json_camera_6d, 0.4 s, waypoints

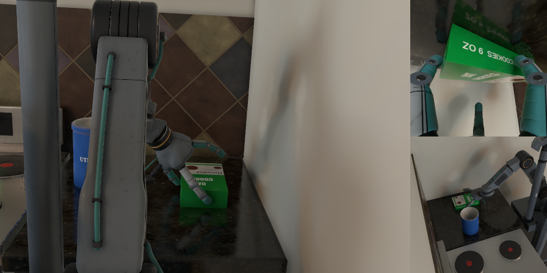R -11 100 1151, 56 60 57, -18 -59 79, 139, tips 0 -78 147, 67 39 146, -67 39 147. Camera 448, 5 -96 -26
{"arm": {"position": [-0.011, 0.100, 1.151], "rotation": [-0.811, 0.542, 0.219, -0.178, -0.586, 0.791], "gripper": 0.139, "thumb": [0.000, -0.078, 0.147], "index": [0.067, 0.039, 0.146], "middle": [-0.067, 0.039, 0.147]}}

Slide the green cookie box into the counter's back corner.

{"arm": {"position": [0.031, 0.071, 1.254], "rotation": [-0.713, 0.624, 0.319, -0.238, -0.644, 0.727], "gripper": 0.138, "thumb": [0.000, -0.077, 0.148], "index": [0.066, 0.039, 0.147], "middle": [-0.067, 0.039, 0.147]}}
